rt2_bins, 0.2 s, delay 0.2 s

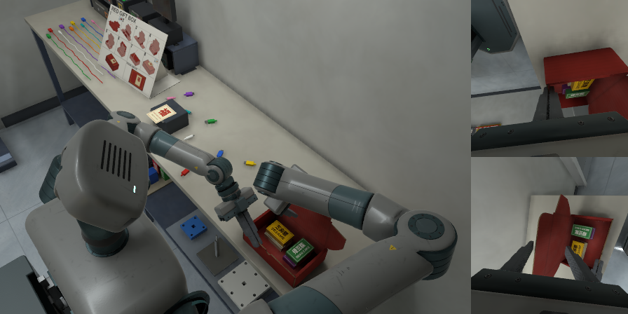R 585 -8 1079, 58 0 -81, -81 -1 -58, 83. L 472 55 898, 1 -71 -71, 100 1 0, 3. Base. Camera -17 -401 1988, 45 52 -73, 76 -65 1

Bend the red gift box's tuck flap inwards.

0 132 128 125 129 105 128 249 128 128 128 128 128 128 255 128 128 128
